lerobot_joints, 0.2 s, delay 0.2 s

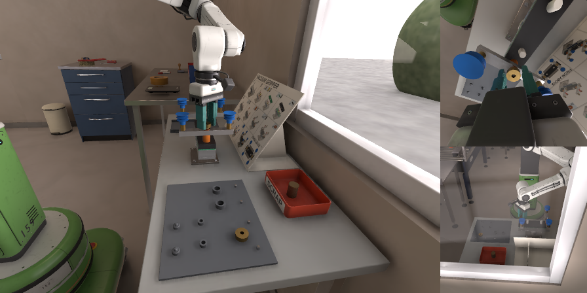R joints -48 87 119 123 -71 -68 149, 630 -45 166, 0 0 -100, 74 67 0, 36. Torso joints 562. Base. Camera 564 -649 395, 16 88 -45, 99 -16 3
{"j1.pos": -48.3, "j2.pos": 87.0, "j3.pos": 118.7, "j4.pos": 122.5, "j5.pos": -71.1, "j6.pos": -68.0, "j7.pos": 149.3, "grip.pos": 38, "t1.pos": 562.1, "forward.pos": 0.0, "left.pos": 0.0, "turn_left.pos": 0.0}

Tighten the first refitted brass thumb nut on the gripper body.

{"j1.pos": -51.7, "j2.pos": 81.2, "j3.pos": 114.8, "j4.pos": 122.8, "j5.pos": -68.4, "j6.pos": -74.7, "j7.pos": 113.3, "grip.pos": 38, "t1.pos": 562.1, "forward.pos": 0.0, "left.pos": 0.1, "turn_left.pos": 0.0}
